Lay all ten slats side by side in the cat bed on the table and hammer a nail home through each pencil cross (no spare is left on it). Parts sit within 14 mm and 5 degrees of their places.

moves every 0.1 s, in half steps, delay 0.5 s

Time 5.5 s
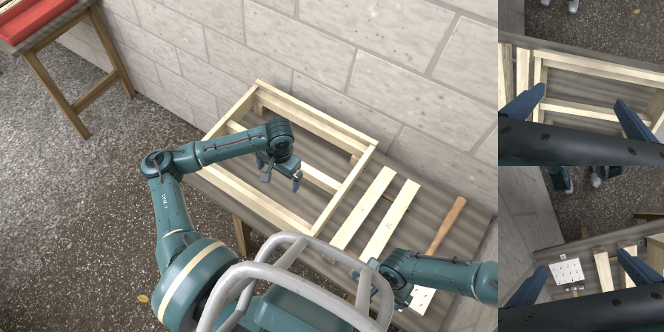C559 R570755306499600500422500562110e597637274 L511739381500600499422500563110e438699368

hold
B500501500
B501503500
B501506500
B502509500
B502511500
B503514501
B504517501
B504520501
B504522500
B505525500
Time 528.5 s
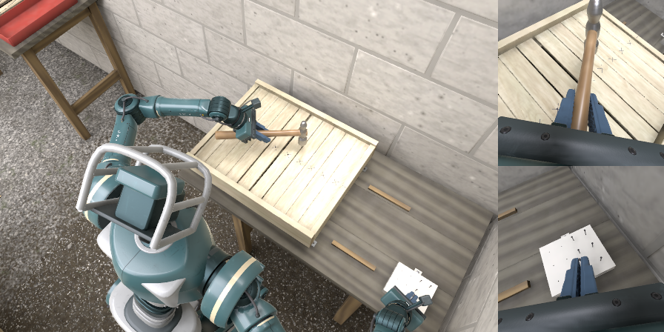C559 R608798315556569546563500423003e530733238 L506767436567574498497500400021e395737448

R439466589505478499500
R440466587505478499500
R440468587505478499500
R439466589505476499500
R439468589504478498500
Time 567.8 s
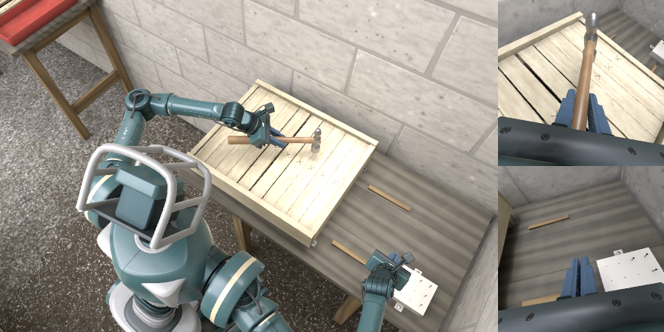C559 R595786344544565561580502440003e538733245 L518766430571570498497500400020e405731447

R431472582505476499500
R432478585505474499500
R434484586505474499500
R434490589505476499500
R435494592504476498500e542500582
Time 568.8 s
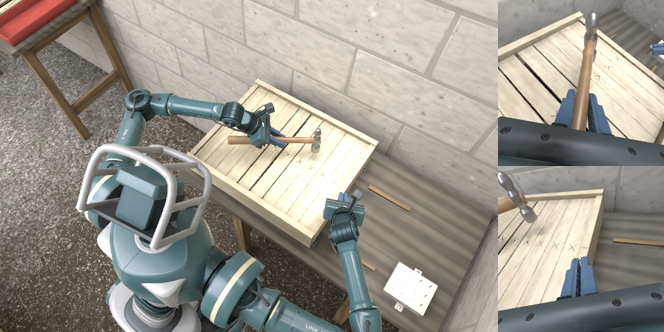C559 R559774389514558580598503481003e556735271 L518766430571570498497500400020e405731447

R463518553504486498500
R481530528501492498500
R494526510e501506514
R499514502
hold
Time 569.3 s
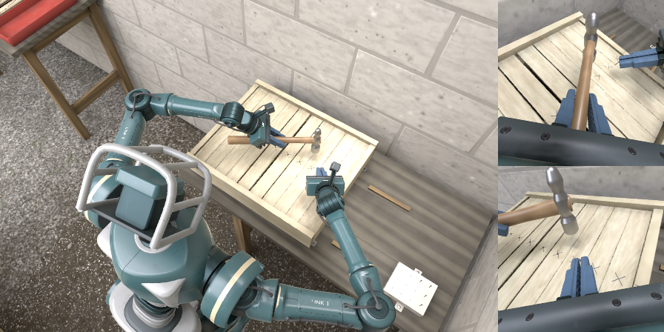C559 R544776412497555584600502502003e562736294 L518766430571570498497500400020e405731447

hold
hold
R499506497
R500512496
R500514496
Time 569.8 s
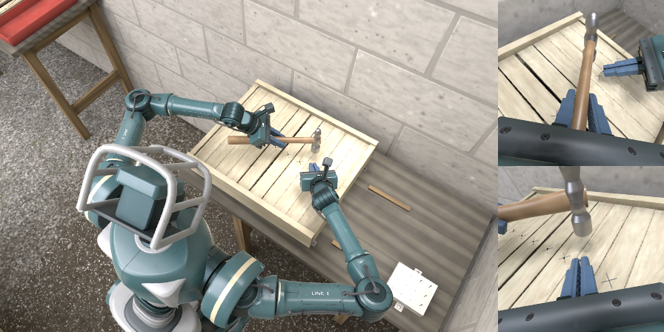C559 R542781416495554584600501506003e563738298 L518766430571570498497500400020e405731447

R501510498
R500510500
R499510502
R499512502
R500516504
R500518504497500501508
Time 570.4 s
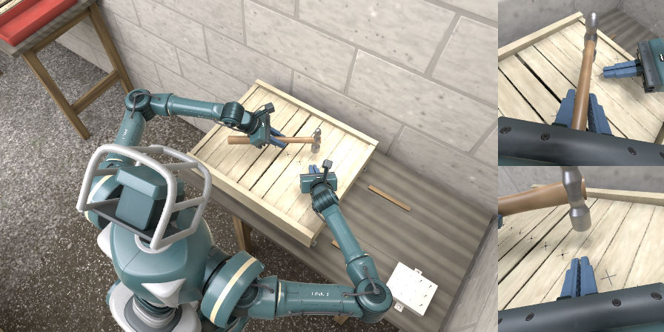C559 R542783416495554584600501506003e563739298 L518766430571570498497500400020e405731447

R499516502
R500510500499500502508
hold
hold
hold
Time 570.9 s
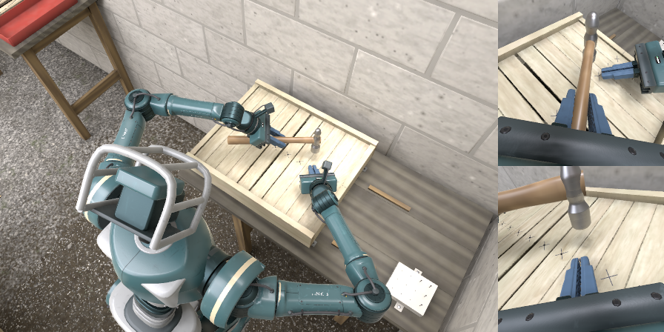C559 R542785416495554584600501506002e562741299 L518766430571570498497500400020e405731447

hold
R498506499498502499492
R498504499496502500500
R498502499488500500500
R500502500484500500500
R499502502480500497500
R499502502479500499500
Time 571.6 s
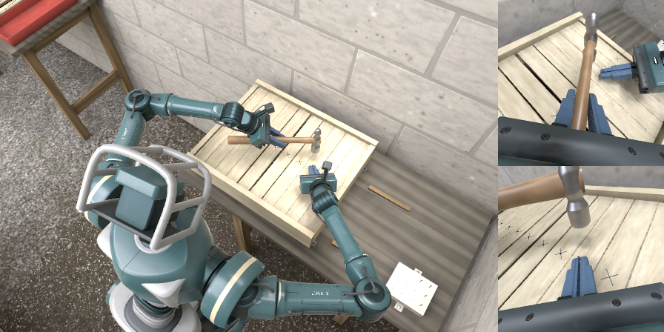C559 R542785417494553584600502506001e562741299 L518766430571570498497500400020e405731447

R500504500
R500506500496500500500
hold
hold
L501492463521500496500
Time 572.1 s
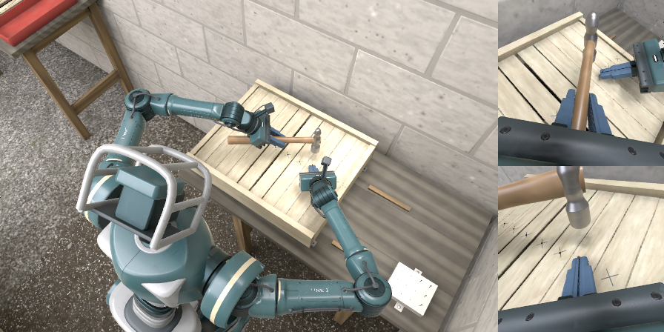C559 R542785417495563577600501505000e563737303 L518766430571570498497500400020e405731447

L502482431537500497500
L506464436530502497500
L505468477
L483534501
L462598505e460552511
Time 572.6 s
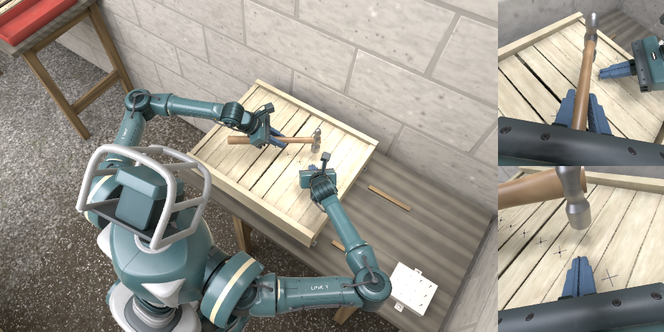C559 R542785417495566575600501505000e563736304 L517766428571570502498505400020e406730447

L471572501499500497500e473534507
L501488498e504492498
L527426498501500503500
L533410499
L503492502
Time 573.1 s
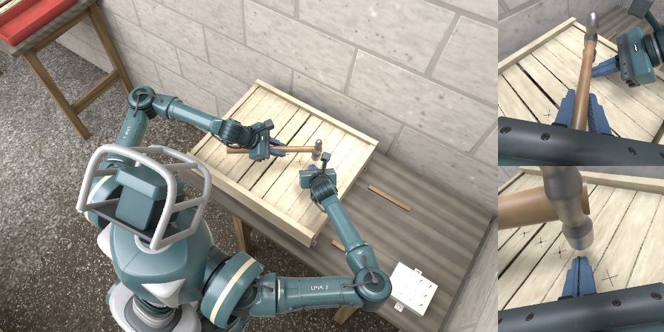C559 R542785417495566575600501505000e563736304 L514771420572569510497518402020e407731447

L466592503
L468578502
L501490498
L527426498e526446492
L533410499e530440490
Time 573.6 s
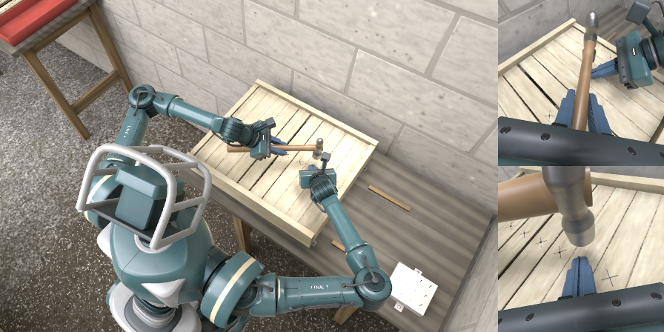C559 R542785417495565575600501505001e563736304 L517763420572569511497519402020e409726446

L504490500
L466594503499500497500
L467582504
L500492500
L527424498
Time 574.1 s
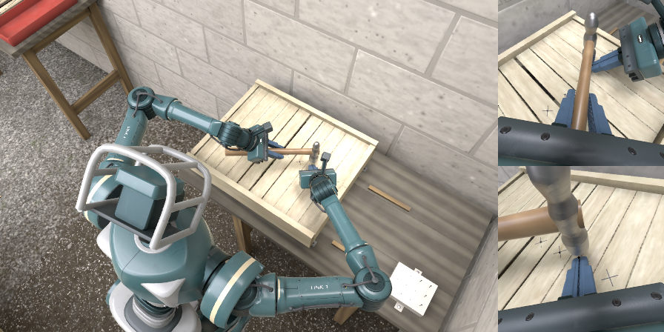C559 R542785417495566575600501505001e563736304 L518762420571570511496518402020e410724445

L534408497e532446489
L504492500e497494501
L466594503e469552509
L466584503
L497500505497502498500
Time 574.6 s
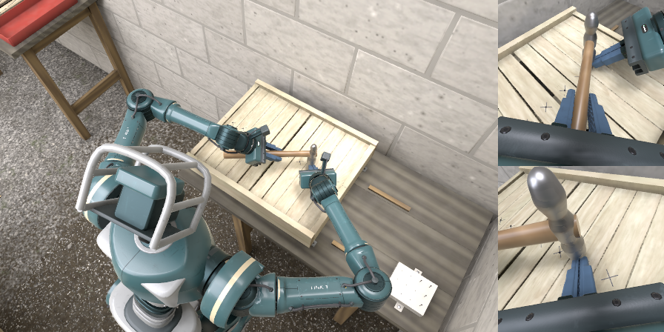C559 R542785417495566575600501505001e563736304 L516767420571570510496518402020e408728446

L519460535479502504500
L523456566466500503500
L519466558472498497500
L507484523
hold
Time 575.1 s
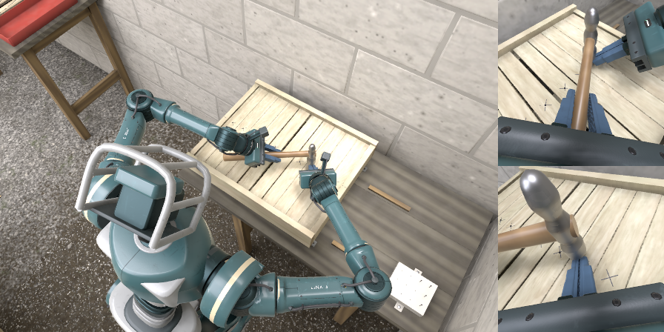C559 R542785417495566575600501505001e563736304 L514772421572569509496517402020e406730447

L500496500
L499498502500498496500
hold
R500504500 L500498500500500496500
R500500500
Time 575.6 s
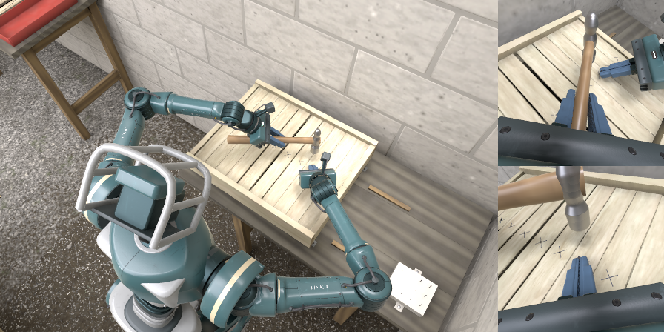C559 R542785417495566575600501505001e563736304 L517766430570571497496500400020e405729447

R500498500500500500515
R500498500500500500500
hold
hold
R501496491
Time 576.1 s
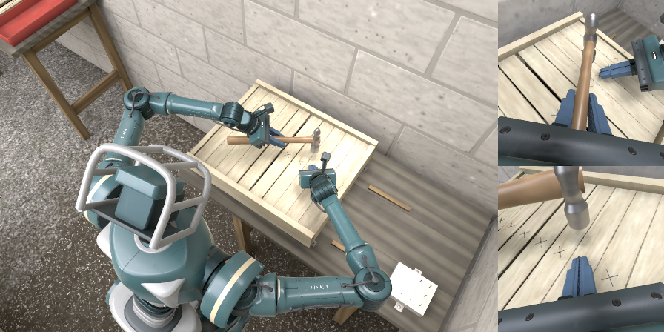C559 R542785417495566575600501505001e563736304 L517766430571570498497500400020e404729447

R503490476
R503482460509500501500
R505474449522500499500
R505472445529500499500
R503472448528500501500
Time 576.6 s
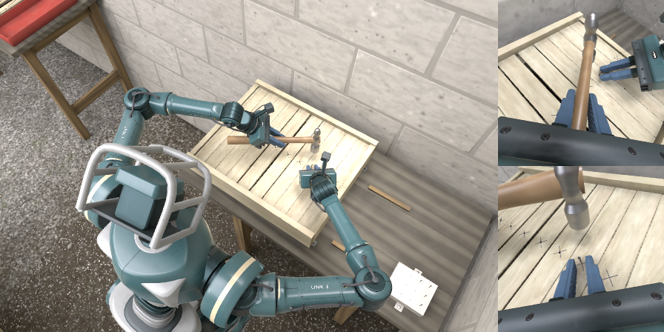C559 R542785416495566575600501505016e563736303 L517766430571570498497500400020e404729447

R502480462521500501500
R501490482
hold
hold
hold
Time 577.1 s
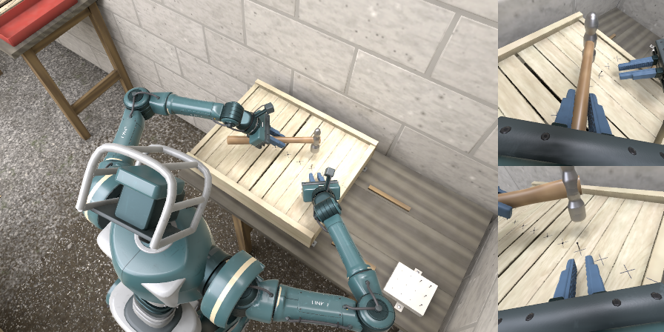C559 R543778404496552585600500505016e561737284 L517766430571570498497500400020e404729447

L503494445519500495500
L508482397537500492500
L523432401530504481500
L528410454510506480500
L487520506500498512500e508488495
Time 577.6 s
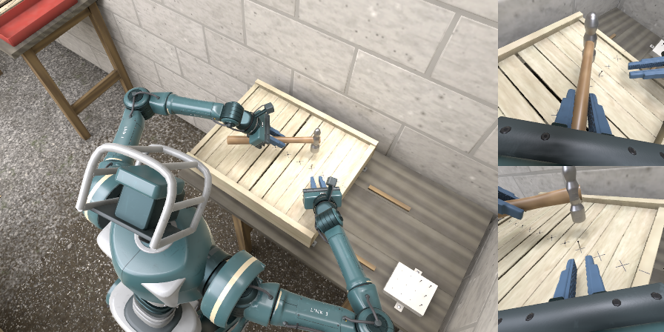C559 R543777402496548587600500505016e560738281 L517766430571570498497500400020e404729447

L442646530500490547500
L451624526500494531500
L490518505500502488500
L509470494500504477500
L515456490500504481500
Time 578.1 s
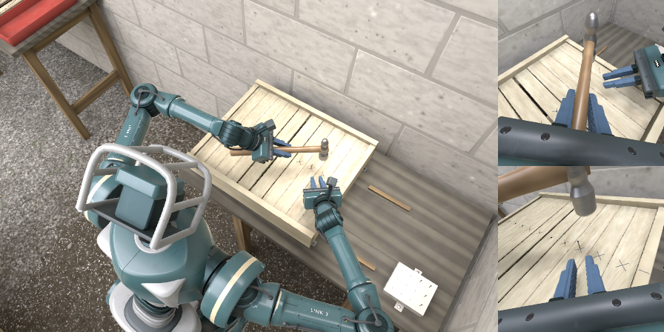C559 R543777401496548588600500505016e560738281 L520758415574567510496518402020e412722445

L536408482499504478500e510470495
L547376477500504477500
L499494497501498510500
L446636528500490547500e506520501
L450628528500492531500
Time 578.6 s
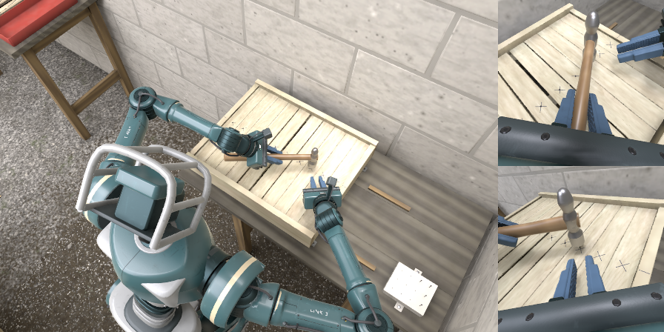C559 R543777402496548587600500505016e560738281 L515770417571569510496518402020e409728446

L490518505500502488500
L507472492499504478500
L513466501497504482500
L515470544479502492500
L516466585465500495500
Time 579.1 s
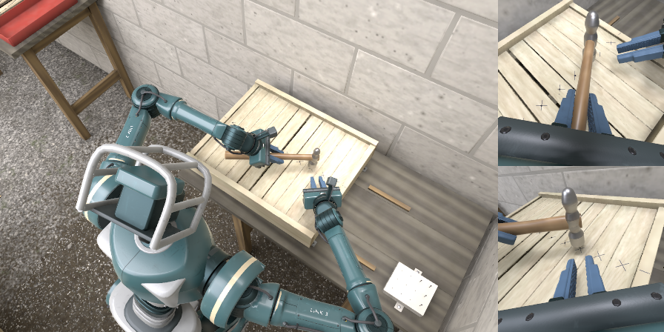C559 R543777402496548587600500505016e560738281 L514774418564576512497518402020e412726445

L511472574473498495500
L505486531
hold
hold
L498496499499500497500
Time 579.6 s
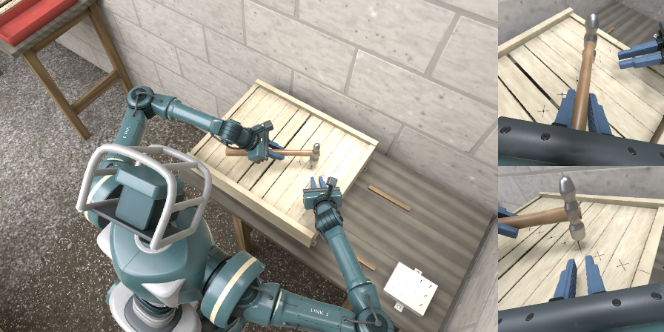C559 R543777402496548587600500505016e560738281 L517767426571571500496505400020e405728447

hold
L501494475
L503494434
L518452424501502487500
L541376455500502469500e522458490
L518442490499500495500e516470493
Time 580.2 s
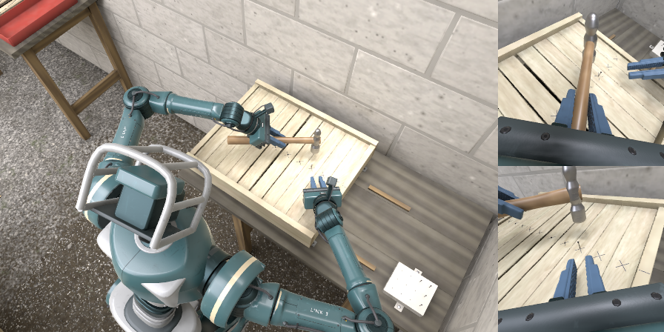C559 R543777402496548587600500505016e560738281 L517766430572570497496500400020e404728447

L447642503500500554500e524512496
Re501494503 L422710504500500570500
L466574503500500523500
L508454498500500481500
L518444497500500469500
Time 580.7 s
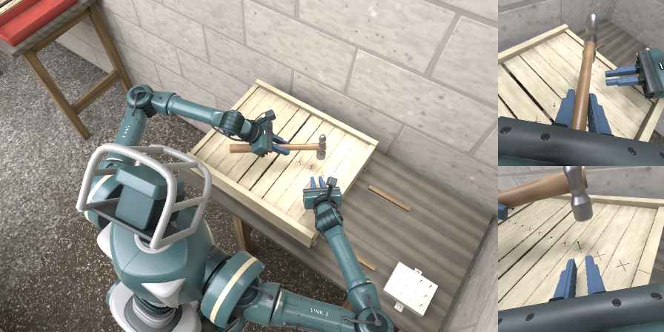C559 R543777402496548587600500505016e560738281 L523750418579561497496501400020e409722445

L514464499499500474500
L512462500499500478500
L526422499499500474500
L549370500500500465500
L524446498500500493500e519474493
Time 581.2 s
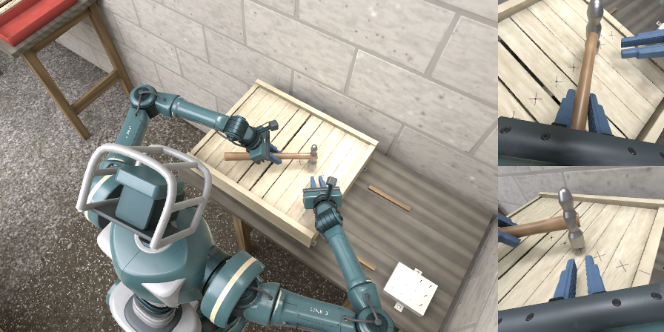C559 R543777401496548587600500505016e560737281 L515770418564577498496500400020e409726446

L448646501502500555500e524508496
L422708504501500568500
L467576501500500523500
L511456497500500481500
L518444497500502469500
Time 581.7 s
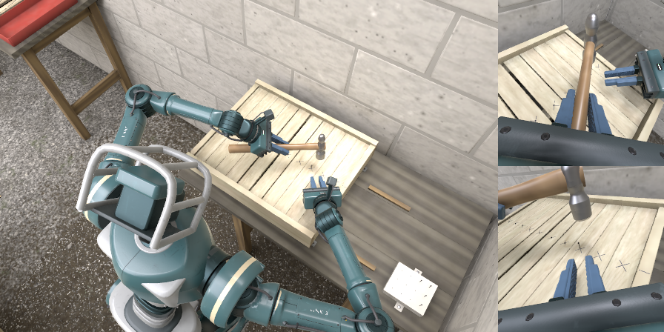C559 R543777402496548587600500505016e560737281 L523750418580560497497500400020e409722445

L512464500498502473500
L512462500499500478500
L527422498501500475500
L550368498500500465500e514462492
L523444500500500493500e519470493
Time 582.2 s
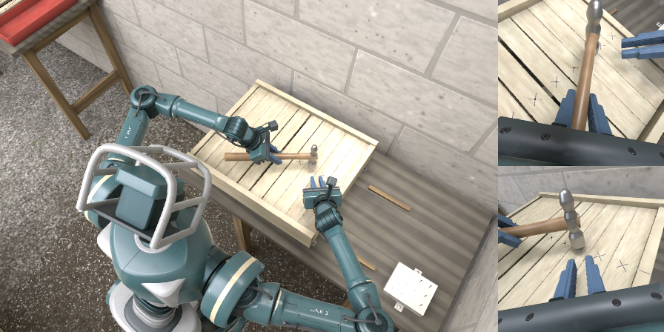C559 R543777401496548587600500505016e560737281 L515771418565576498497500400020e408727446

L448644501500500554500e526510495
L421710503500500570500e524534498
L467574501500500523500e504516500
L510456499501500482500
L518444497500500469500
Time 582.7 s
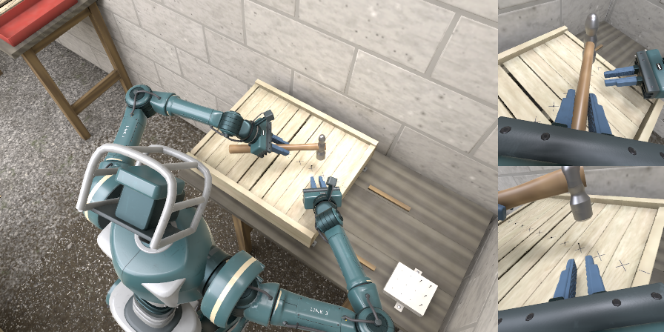C559 R543777402496548587600500505016e560737281 L523751418580560497496500400020e409722445

L512464500499500471500
L512460500500502477500
L528422501500500477500
L551366496499500467500e513466494
L524444498500500493500
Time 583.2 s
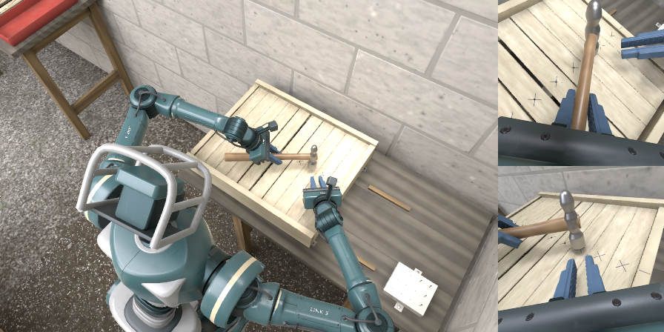C559 R543777401496548587600500505016e560737281 L515771418565576498497500400020e408726446

L448644501501500552500
L420714505500500566500
L464578502500500516500e491518504
L508458498499500478500
L525432497499500471500
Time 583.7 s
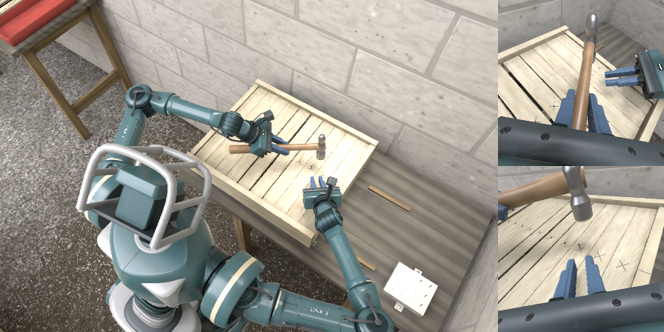C559 R543777402496548587600500505016e560737281 L523751418580559497496500400020e409722446

L517452499500502477500
L504458500501502482500
L496470500500500488500
L497484501
hold
